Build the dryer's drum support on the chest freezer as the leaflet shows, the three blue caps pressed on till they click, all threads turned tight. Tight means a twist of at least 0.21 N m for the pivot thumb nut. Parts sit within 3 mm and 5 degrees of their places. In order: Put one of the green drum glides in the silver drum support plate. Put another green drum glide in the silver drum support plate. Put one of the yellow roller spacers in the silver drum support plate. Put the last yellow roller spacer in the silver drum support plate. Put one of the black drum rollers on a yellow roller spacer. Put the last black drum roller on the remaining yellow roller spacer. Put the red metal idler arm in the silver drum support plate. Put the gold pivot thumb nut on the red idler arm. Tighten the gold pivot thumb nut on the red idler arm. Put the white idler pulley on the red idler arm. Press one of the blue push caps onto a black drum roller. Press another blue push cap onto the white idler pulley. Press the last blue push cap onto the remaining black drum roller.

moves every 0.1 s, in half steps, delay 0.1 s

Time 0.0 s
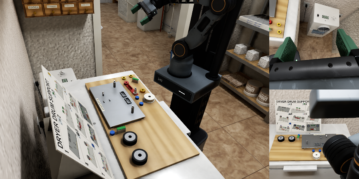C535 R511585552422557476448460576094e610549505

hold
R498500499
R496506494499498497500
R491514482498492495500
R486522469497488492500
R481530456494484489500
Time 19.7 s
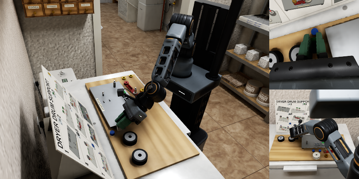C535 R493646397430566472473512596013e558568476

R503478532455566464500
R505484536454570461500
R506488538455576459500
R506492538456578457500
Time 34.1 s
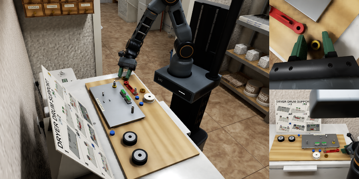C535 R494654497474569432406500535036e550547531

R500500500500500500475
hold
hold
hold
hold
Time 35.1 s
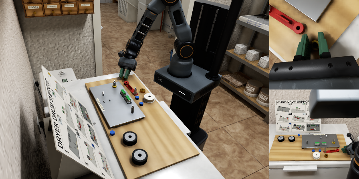C535 R494654497474569432407500535021e550547531

R504430473501500512500
R507424448502496514500
R513434416501492512500
R519450389499488506500
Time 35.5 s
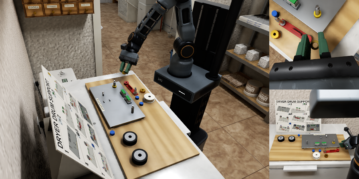C535 R495639489469567433406491534021e564542529

R520470377498488499500
R521482371500490496500
R522494369499492493500
R524500370500494491500
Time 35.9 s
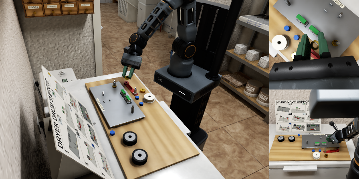C535 R500633462475568431404492527021e569542524

R524504370500496491500
R523504372497498492500
R520510383496498494500
R516514401497498496500
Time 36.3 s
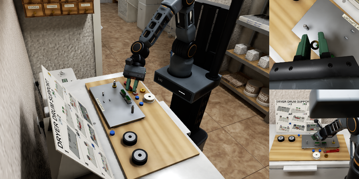C535 R505634435481568430403498524021e563544514

R511520430499498497500
R506522459
R501516483501500498500
R500506496
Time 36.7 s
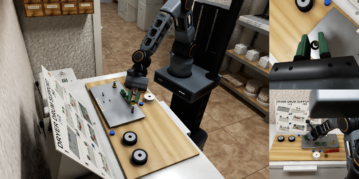C535 R507638421483568429403500523021e559548505

hold
hold
R500512500
R499522502
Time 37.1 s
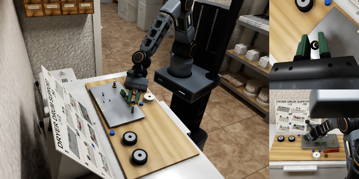C535 R507638421483569429403500523021e559549504

R499524502
R500522500
R500514500
hold
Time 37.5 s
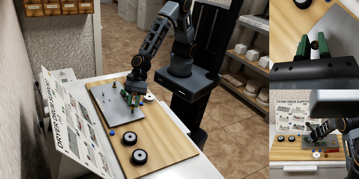C535 R507643421483569429403500523021e557550502

hold
hold
R500516500
R500532500
R500538500
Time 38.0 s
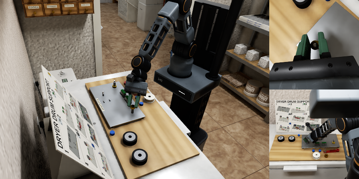C535 R507644421483569429403500523021e556551501

R500530500500500500512
R500518500
hold
hold
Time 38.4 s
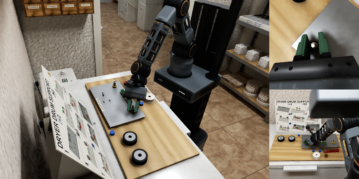C535 R507651421483569429403500523026e553554498

hold
hold
R499478497497500501500
R498456490497498501539
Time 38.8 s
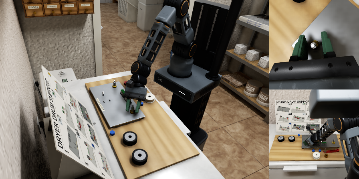C535 R507650421483569429403500523033e553554498

R498444462494496504500
R496448428492492503500
R494464395493488501500
R493484379494488499500
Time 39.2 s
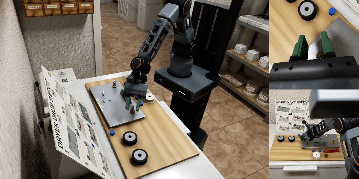C535 R506639410485565426402499519035e556553498

R495500385496490500500
R496508401497492501500
R497516432498496499500
R497522459498498499500
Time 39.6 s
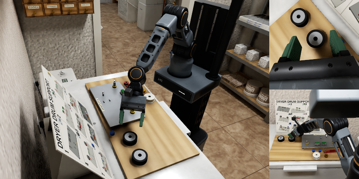C535 R505640387490564423401500512071e551563486

R499514479
hold
R500500500500500500500
hold
hold
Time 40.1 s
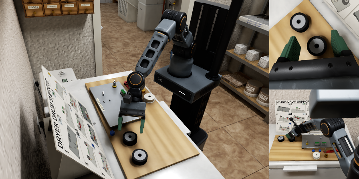C535 R505642384491563423401500512072e550567482

R499514502
R499528502
R498540499
R500542500
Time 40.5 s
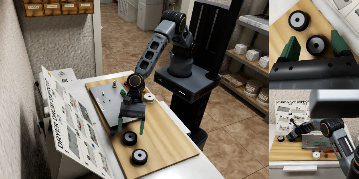C535 R505645384491563423401500512072e549568481

R500538500
R500526500
R500512500
hold
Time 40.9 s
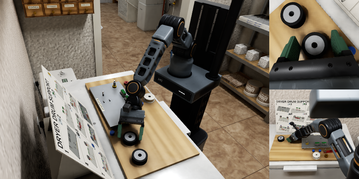C535 R505653383491563423401500511072e548572479

hold
R500500500500500500475
hold
hold
hold
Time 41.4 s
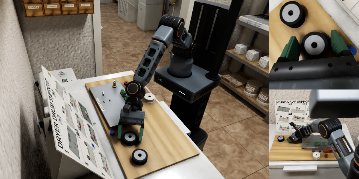C535 R505653383491563423401500512066e548572478

hold
hold
hold
hold
R500480500
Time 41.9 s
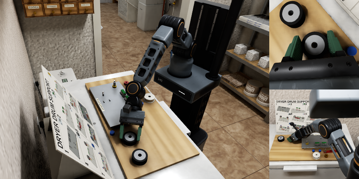C535 R505653383491563423401500512056e548572478

R499458502
R501434512
R502424528
R503424559500498500500
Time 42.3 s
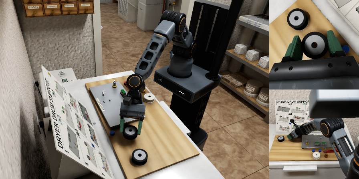C535 R505643385491563423401500512056e549568481

R506440587
R505466606501498498500
R507490612
R507506603
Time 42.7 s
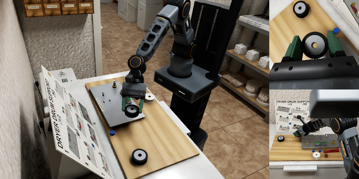C535 R506633404492563423401500510056e554555495

R507514585502498501500
R504522557
R502526534
R499520515
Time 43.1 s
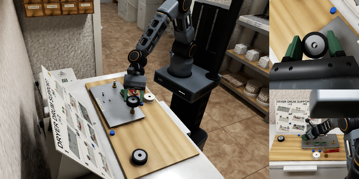C535 R507636420492564423400500510056e557550504

R500508504
hold
hold
R500510500
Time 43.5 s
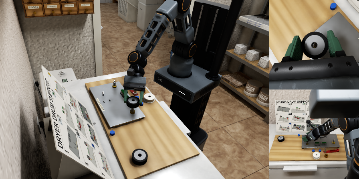C535 R507637421492564423400500510056e556550504

R500520500
R501524498
R500520500
R500512500
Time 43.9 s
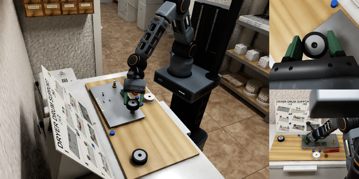C535 R508641421493564423400500510056e555551503

R500504500
hold
hold
R500510500
R500520500
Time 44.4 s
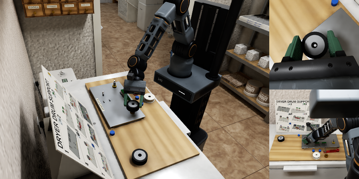C535 R508643421492564423400500510056e554552502

R500524500
R499520502500500500513
R499512502
R500504500
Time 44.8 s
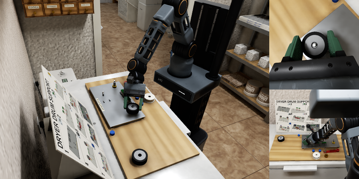C535 R507647421492564423400500510056e552553500

hold
hold
hold
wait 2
R499480497498500499500
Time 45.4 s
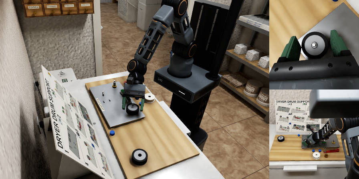C535 R507647421492564423400500510069e552554500

R501462489497498501503
R505458461496492500500
R509466429496488500500
R512478404499486497500
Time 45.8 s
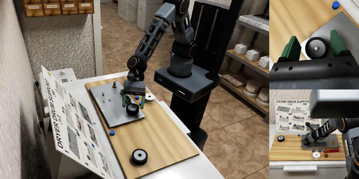C535 R508641417494562422400500507070e554553500

R516486390500484496500
R515494383502484496500
R516498382504486497500
R515500383503488499500
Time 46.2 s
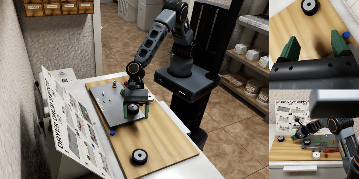C535 R511638395505562422400502496072e551560489

R514504385501490503500
R512508400
R511512417498496504500
R506516441
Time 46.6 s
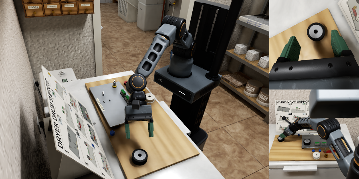C535 R514639371510564424401502489072e550574476

R503520461
R501512483
hold
hold
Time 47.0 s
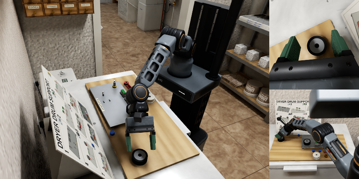C535 R515642362510564424401500487072e549583470

hold
R497516501
R497530501
R499542502
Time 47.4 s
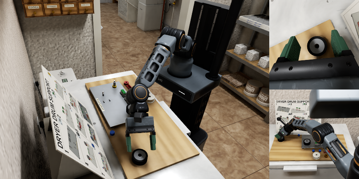C535 R515643362510564424401500487072e549583470

R500544500
R500538500
R500526500
R500512500
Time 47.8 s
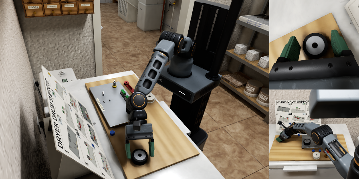C535 R515652362510564424401500487072e548587468

hold
hold
R499498502500500500475
hold
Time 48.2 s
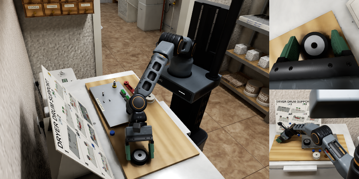C535 R515653362510564424401500487072e548588468

R500500500
hold
hold
hold
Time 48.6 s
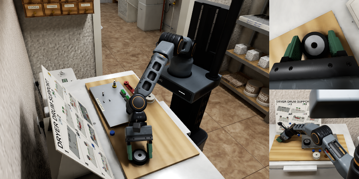C535 R515653362510564424401500487057e548588468

hold
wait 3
R499478502497500501500
R497454505
R494432522496500503500
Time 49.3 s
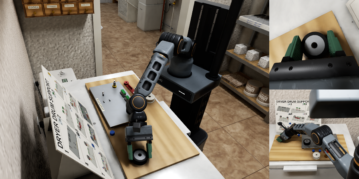C535 R515652362510563423401500487056e548587468

R487426542496502503500
R478432576497508501500
R470448601501510498500
R465466616504512497500
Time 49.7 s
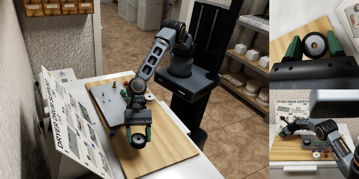C535 R512638371507561421400498490056e549573476

R464482620504514495500
R465492623504516495500
R464498624504516497500
R464502624501518498500
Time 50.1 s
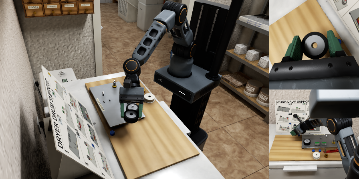C535 R505632397500563422400501500056e551559492

R462502624501520498500
R462502624500522500500
R462502624502522501500
R462502623501524503500
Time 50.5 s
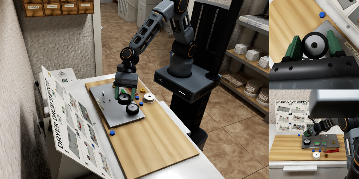C535 R497633423489562423401502515056e553551505

R462502623501528503500
R462506623501528503500
R464508620501528503500
R466512610502528501500
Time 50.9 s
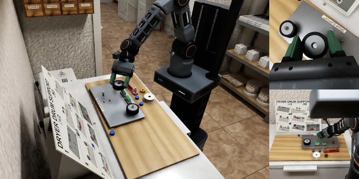C535 R489633449474562426406500533056e557546517

R470514592503524499500
R478520565503516499500
R487524538501510498500
R494516517501506498500
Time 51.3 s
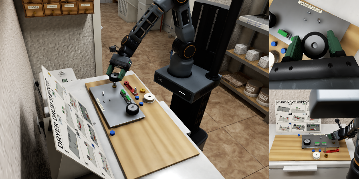C535 R483636469462563432412499548056e558545522

hold
hold
R500500500
R500502500
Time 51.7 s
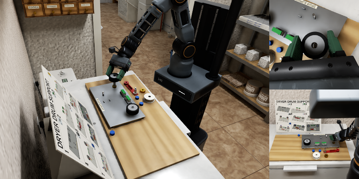C535 R482638471461563433414500551056e557545522

R502510501
R500518500
R500522500
R500520500
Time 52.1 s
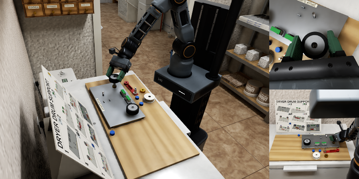C535 R482640471461563433414500551056e555546522

R500512500
hold
hold
hold
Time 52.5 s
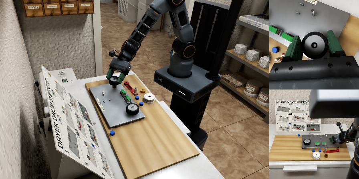C535 R482643471461563433414500551056e553547521

R500510500
R500520500
R500524500
R500520500500500500513
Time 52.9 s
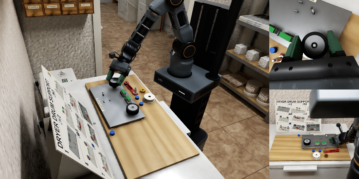C535 R482646471461563433414500551056e552547521

R500512500
hold
hold
hold
